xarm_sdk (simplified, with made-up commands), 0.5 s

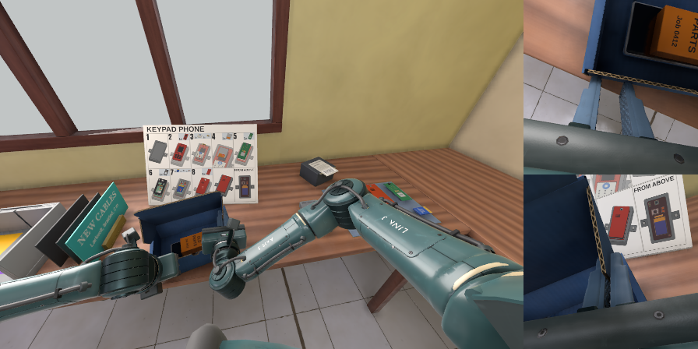R 523 -1 109, 99 -1 -11, -2 -99 -11, 3. L 411 167 52, 45 6 -89, 14 -99 0, 22. Base. Head -14 35. Camera 113 -22 541, 79 -20 -58, -25 -97 0
right.set_servo_cartesian([523.4, -0.6, 109.0, -136.5, -80.9, -44.2])
right.set_gripper_position(21)
left.set_servo_cartesian([411.0, 167.5, 51.8, 179.9, -27.2, 8.0])
left.set_gripper_position(169)
base.move(0.0, 0.0, 0.0)
head.move(-14.3, 35.5)

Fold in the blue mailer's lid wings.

right.set_servo_cartesian([523.8, -1.3, 105.9, -139.6, -80.8, -41.6])
right.set_gripper_position(31)
left.set_servo_cartesian([428.2, 178.0, 51.8, 179.7, -27.5, 3.0])
base.move(0.1, -0.1, 0.0)
